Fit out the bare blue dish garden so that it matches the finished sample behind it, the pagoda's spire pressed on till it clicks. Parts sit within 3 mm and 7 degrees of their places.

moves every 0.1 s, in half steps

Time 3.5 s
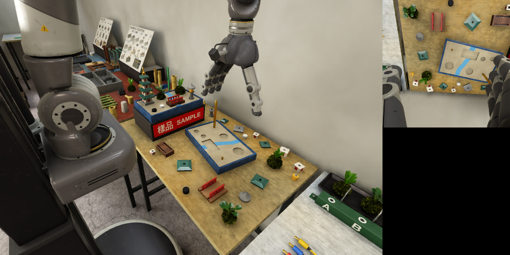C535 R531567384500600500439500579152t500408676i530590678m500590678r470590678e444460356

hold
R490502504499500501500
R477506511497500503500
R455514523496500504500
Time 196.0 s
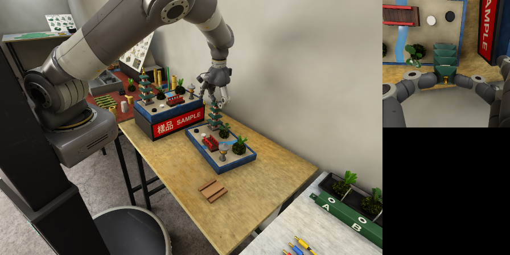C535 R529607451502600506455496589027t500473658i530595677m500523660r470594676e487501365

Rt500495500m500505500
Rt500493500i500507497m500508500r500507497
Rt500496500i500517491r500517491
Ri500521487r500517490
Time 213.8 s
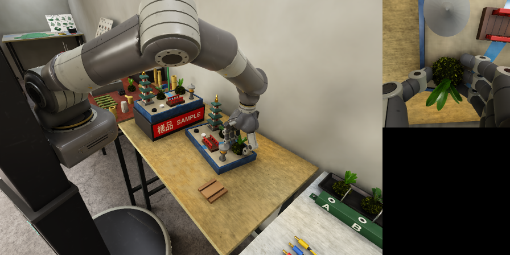C535 R551634407500600500451500587046t500466675i530532678m500535678r470532678e491517345

R500500500500514500500
R500500500500514500500t500504499r500499500
R500500500500512500500t500504499i500499500m500494499
hold
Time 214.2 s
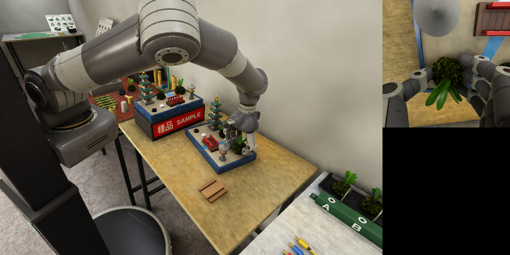C535 R551634407500600500460500592046t500466676i530530678m500535678r470530677e491517345

hold
Rm500495499
Rt500501500m500498500
Rt500499500i500501500m500501500r500501500
Rt500498500i500502500m500502500r500502500
Rt500497500i500504500m500503500r500504500
Rt500496500i500505500m500504500r500505500
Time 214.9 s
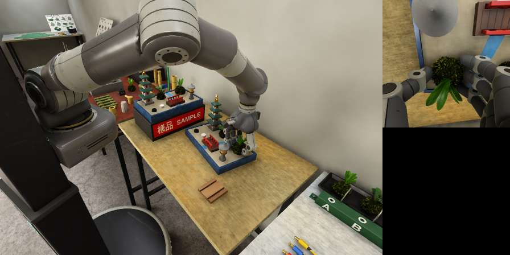C535 R551634407500600500461500592051t500464676i530533678m500538678r470533677e491516345

Rt500491500i500510500m500507500r500509500
Ri500509500m500504500r500508501
Rt500491500
Rt500491500
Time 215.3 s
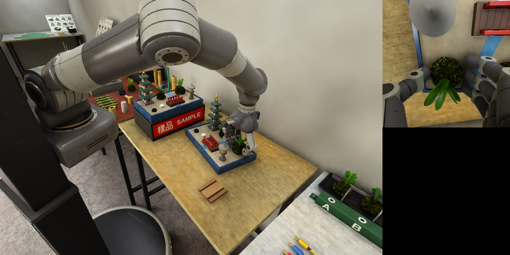C535 R551634407500600500460499592059t500460675i530542678m500542678r470541678e491517345

Rt500491500r500502500
Rt500491501r500501500
R500498500t500498501
R499484501t500502500
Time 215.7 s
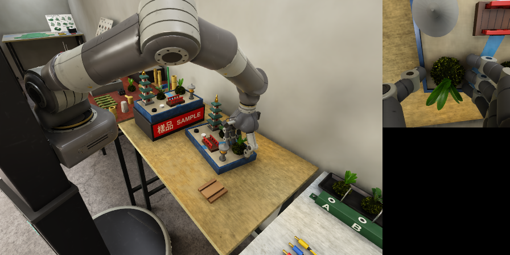C535 R551634407500600500461500592067t500452676i530542678m500542678r470542678e491516345

R499468501e490484496
R499452499e486478494
R500440500e483470497
R496440501t500501500e482468499
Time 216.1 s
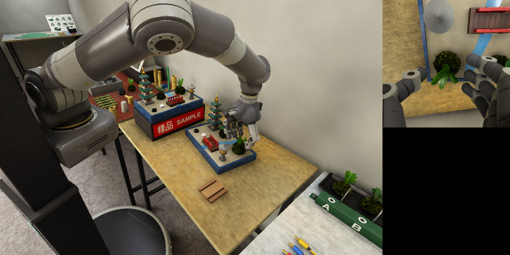C535 R551622407500600500460500592065t500454676i530542678m500542678r470542678e488511344

R489446503e482468499
R475434503499500504500e475460500
R465410504e462446501
R458396506497502506500e455440503
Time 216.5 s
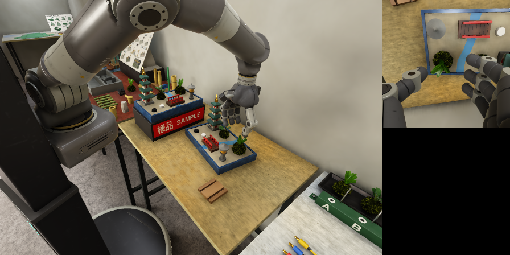C535 R545606407498600500461500592064t500455676i530542678m500542678r470542678e481502344

R453392507e455440506
R460404506497500506500e456448507
R466420503e463460509
R476442504499500504500
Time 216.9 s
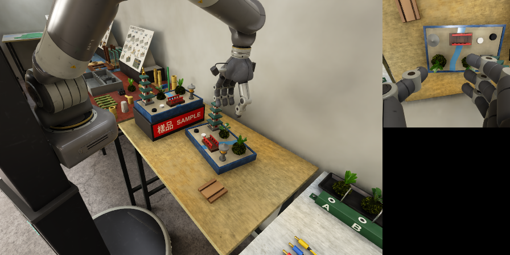C535 R537586409496600498461500592064t500455676i530542678m500542678r470542678e471490345

R484462504
R494482500
hold
hold
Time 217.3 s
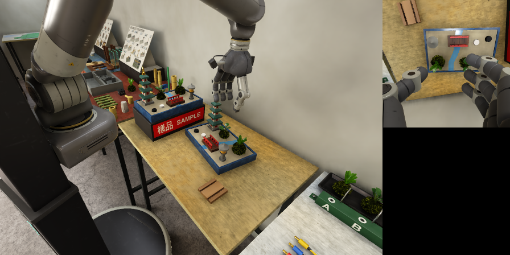C535 R535582409495600498461500592064t500455676i530542678m500542678r470542678e468487346

hold
hold
hold
hold
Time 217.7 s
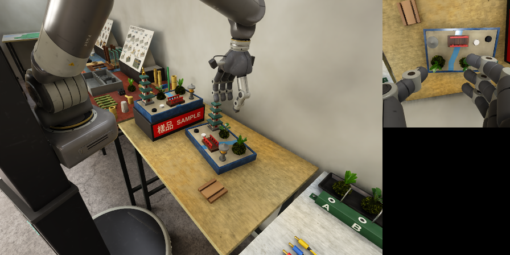C535 R535582409495600498461500592064t500455676i530542678m500542678r470542678e469487346

hold
hold
hold
hold
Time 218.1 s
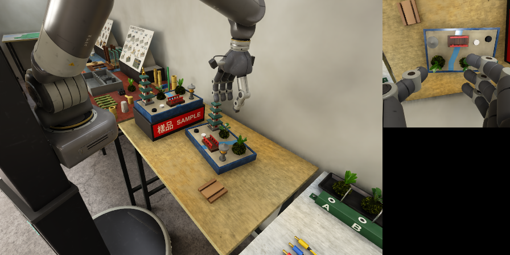C535 R535582409495600498461500592064t500455676i530542678m500542678r470542678e469487346

done
